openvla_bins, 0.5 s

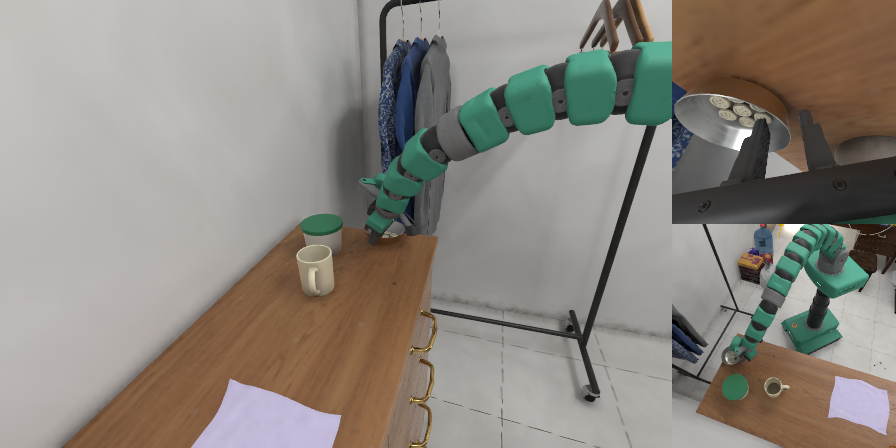R 112 34 944, -14 58 80, -61 59 -53, 30. Camera 484, -8 -90 -44

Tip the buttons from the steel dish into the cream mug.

128 129 130 128 129 128 0
